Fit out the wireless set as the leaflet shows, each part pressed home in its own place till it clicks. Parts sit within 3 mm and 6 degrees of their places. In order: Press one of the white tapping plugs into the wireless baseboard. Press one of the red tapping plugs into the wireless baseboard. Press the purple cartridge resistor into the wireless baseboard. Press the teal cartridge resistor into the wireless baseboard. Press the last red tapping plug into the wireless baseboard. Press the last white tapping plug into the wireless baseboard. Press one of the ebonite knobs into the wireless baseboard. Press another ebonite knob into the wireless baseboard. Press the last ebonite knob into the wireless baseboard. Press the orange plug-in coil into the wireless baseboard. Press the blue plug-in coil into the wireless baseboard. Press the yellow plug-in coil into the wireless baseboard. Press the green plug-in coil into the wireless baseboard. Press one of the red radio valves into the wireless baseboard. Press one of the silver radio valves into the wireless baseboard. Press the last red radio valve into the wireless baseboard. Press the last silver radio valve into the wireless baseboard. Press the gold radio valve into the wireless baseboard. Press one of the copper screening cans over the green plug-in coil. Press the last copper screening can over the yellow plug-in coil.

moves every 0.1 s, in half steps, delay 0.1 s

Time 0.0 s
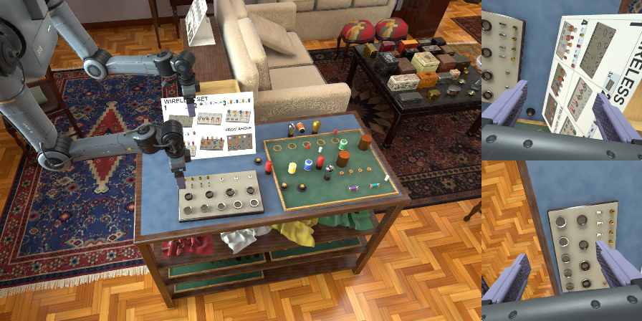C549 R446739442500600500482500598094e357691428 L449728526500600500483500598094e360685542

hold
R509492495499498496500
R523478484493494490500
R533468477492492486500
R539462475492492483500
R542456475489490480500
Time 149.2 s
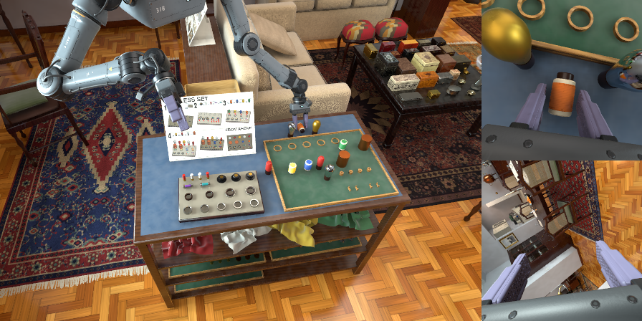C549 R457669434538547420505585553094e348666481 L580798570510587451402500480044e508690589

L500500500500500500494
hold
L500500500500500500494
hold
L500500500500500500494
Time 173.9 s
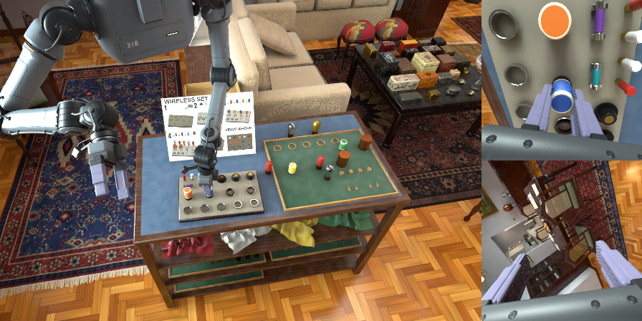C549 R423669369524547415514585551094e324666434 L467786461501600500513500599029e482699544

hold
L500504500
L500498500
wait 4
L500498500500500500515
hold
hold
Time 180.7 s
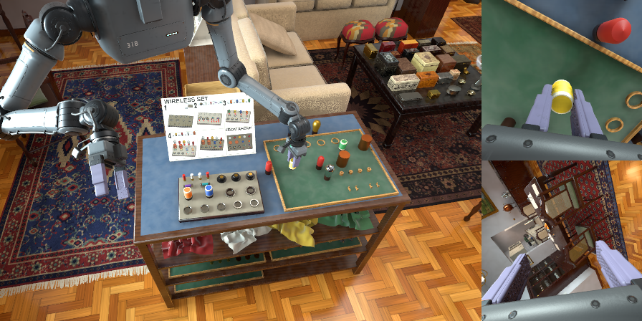C549 R422669369523547415514585551094e324666434 L560779496500600499457501590029e491698545

L500488500
hold
hold
L476490489
L450482475500502500500
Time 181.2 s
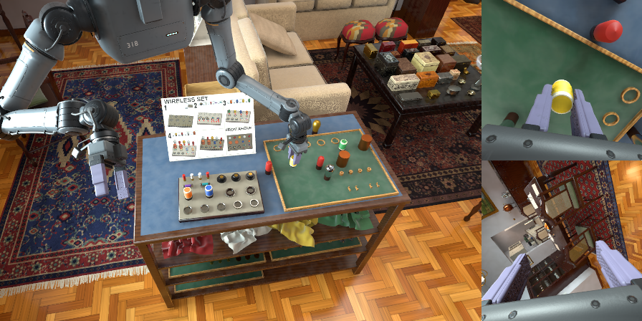C549 R423669369523547415514585551094e324666434 L560777495500600500457500590029e490698545

L426488465
L417496460500502500500
L410500458
L408502457500502500500
L408504457
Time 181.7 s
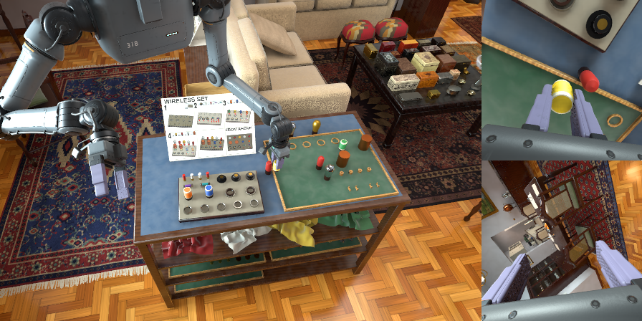C549 R422669369523547415514585551094e324666434 L538775486500600500459500591029e479699549

L408504457500502500500
L408504457
L410506458500502500500
L411506457e508500506
L411508457499502501500e510500499
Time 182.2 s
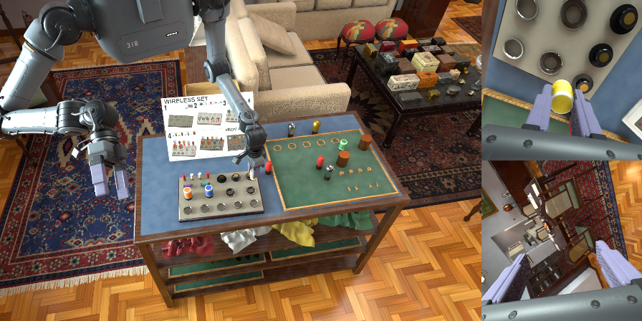C549 R422669369523547415514585551094e324666434 L512776474501600500460500592029e476698554

L417508460499502501500
L422510463500502500500
L437512471500502500500
L453514478
L472518488
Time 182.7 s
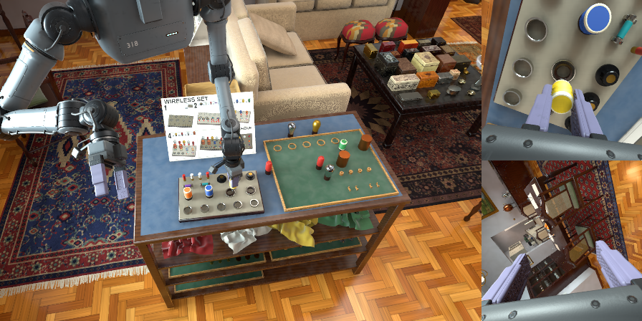C549 R422669369523547415514585551094e324665434 L492779465501600500462500592029e479699551

L490520495
L500512500
hold
hold
L500508500
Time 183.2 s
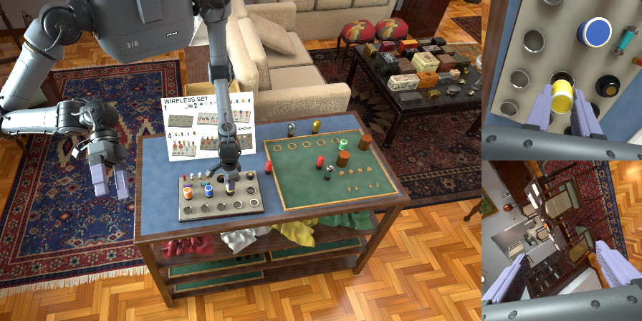C549 R422669369523547415514585551094e324665434 L490782464500600500462500592029e479699549

L499516501
L499518499
L499516499
L500516500
L500514500
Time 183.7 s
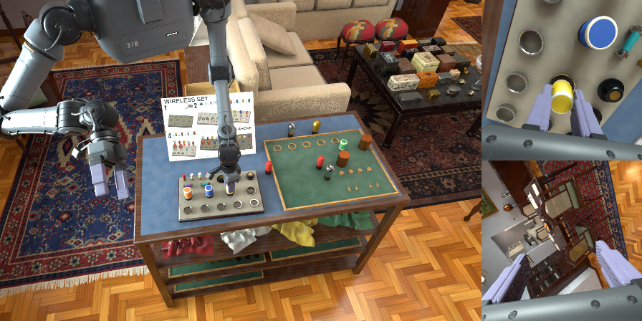C549 R423669369523547415514585551094e324665434 L489786464500600500462500592029e479699548

L500512500
hold
hold
L500504500
L499500499
L499498499
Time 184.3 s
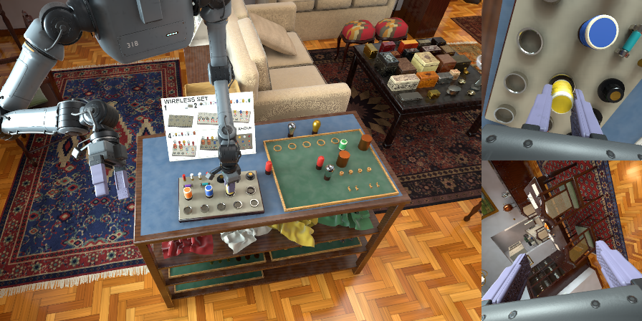C549 R422669369523547415514585551094e324665434 L490786464500600500462500592029e479699548

hold
hold
L499498499500500500515
hold
hold
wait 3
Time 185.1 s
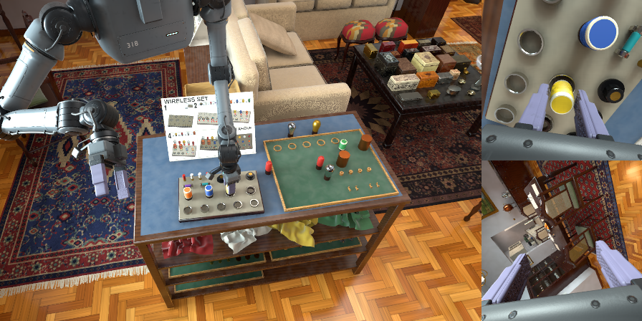C549 R422669369523547415514585551094e324666434 L489786463500600500462500592044e479699548

hold
hold
L501476501
L501452501
L500432500
L500422500
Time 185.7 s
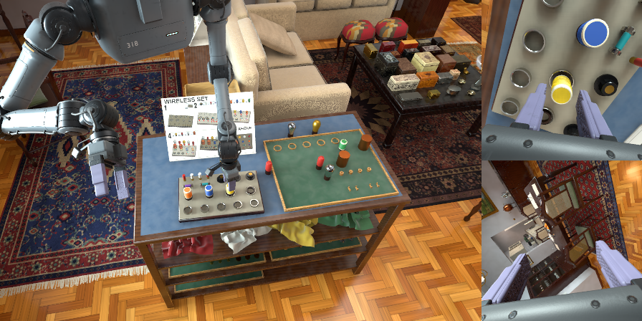C549 R423669369523547415514585551094e324666434 L489779464500600500462500592044e478699550

L500424500
L500432500
L500442500
L501452501
L500472500
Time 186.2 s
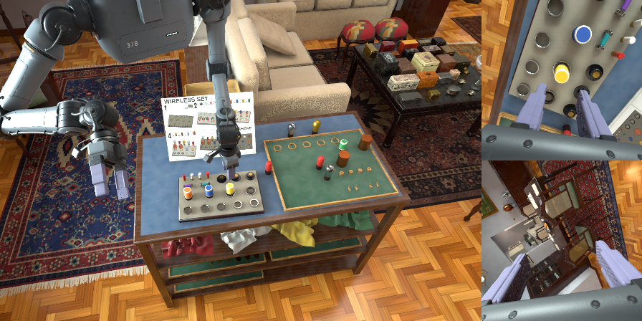C549 R422669369523547415514585551094e324666434 L489760464500600500462500592044e477698553

hold
hold
hold
L500502500
R500510500e500512500 L500510500e499510501
R500526500e500528500 L500526500e499526501
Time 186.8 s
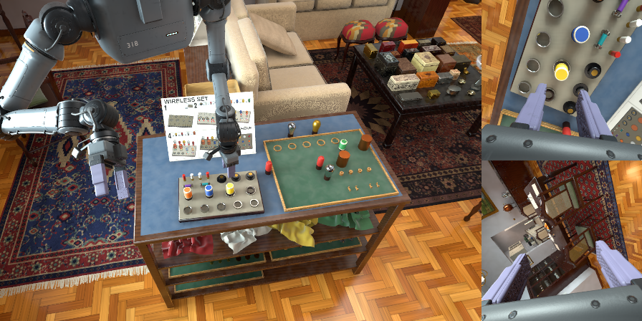C549 R423669369523547415515585551094e324666434 L489758464500600500462500592044e477698553

R500542500e497532497 L501540501e499538501
R500548500e492522488 L501548501e500542500
R500550500e491518487 L500550500e500542500
R500544500e496534496 L499544499e500542500
R500532500e511566515 L500530500e500542500
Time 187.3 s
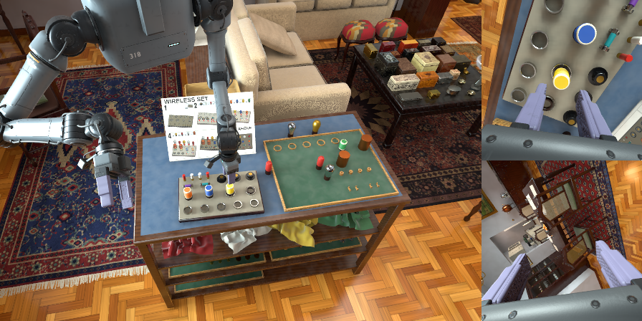C549 R422681369523547415514585551094e322671432 L489770464500600500462500592044e477708553

R501516501e515560519 L500514500e499528501
hold
hold
hold
hold
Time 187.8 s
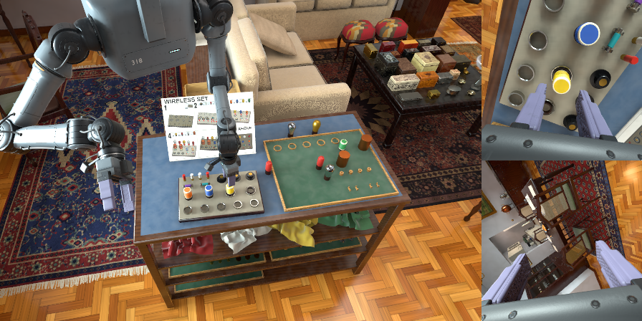C549 R423684369523547415514585551094e324681435 L489773464500600500462500592044e476714553

L526492514500502497500
L553484528
L576486541502504496500
L587494547502504496500
L594500549502504496500
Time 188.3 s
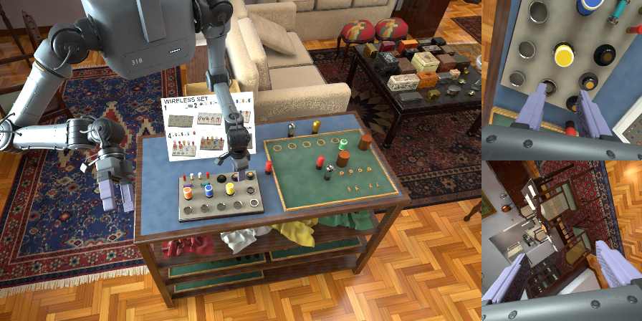C549 R423684369524547415514585551094e324681434 L502770470503600500464501593044e476713557

L594504549502504496500
L594504549503504494500
L596504550503504494500
L596504550500504494500
L594506549500504494500
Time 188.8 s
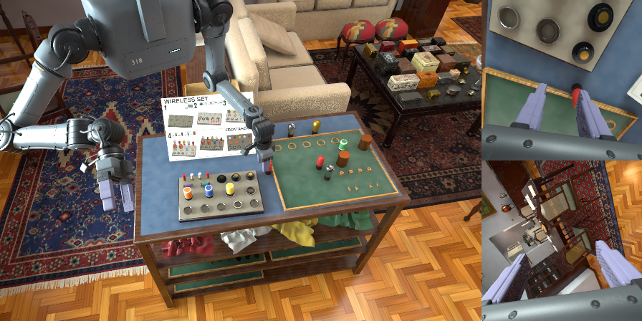C549 R423684369524547415514585551094e324681434 L529771484507600502467501595044e474713558

L594506549503504494500
R500500500 L596504548503504494500
L594504549502504493500
L593504550502504493500
L596504550502504496500
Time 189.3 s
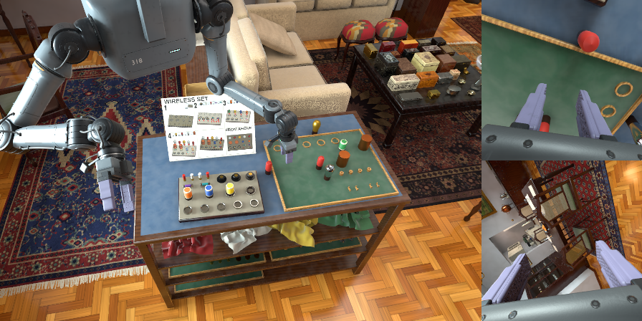C549 R422684369523547415514585551094e324681434 L557773498512599503472501596044e480714553

L594504549502504496500
L594504549503504494500e557494497
L594504552503504494500e564492501
L596504550500506494500e564490501
L594504549500506494500
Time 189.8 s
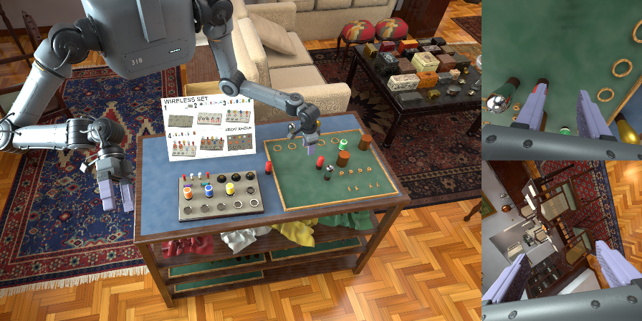C549 R423684369524547415514585551094e324681434 L581774510516599504475500597044e492713550

L594504549502504496500
L594504549503504494500
L594504549502504493500
L593506550500504494500
L589508546502504496500
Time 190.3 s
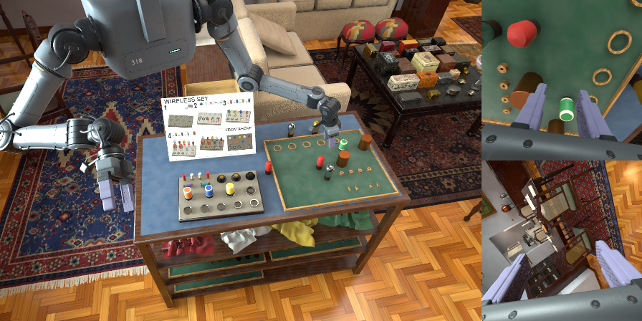C549 R422684369524547415514585551094e324681434 L607776524520598504480500598044e512707551

L582508541502504496500
L568512535502502496500
L550516527502502496500
L528520515
L511520506
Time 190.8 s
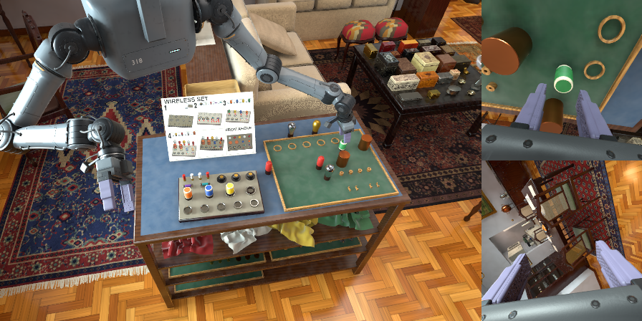C549 R423684369523547415514585551094e324681434 L626779533523597504483500598044e530696550

L501514501
L500504500
hold
hold
L497520500
L496536498
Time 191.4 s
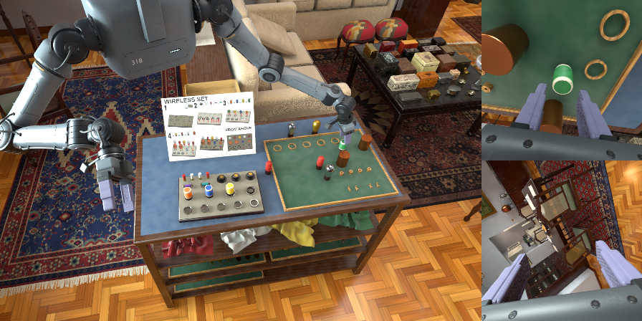C549 R423684369523547415514585551094e324681434 L627781533524597504483500598044e533694549

L500536497499500499500
L501526499
L500514500
hold
hold
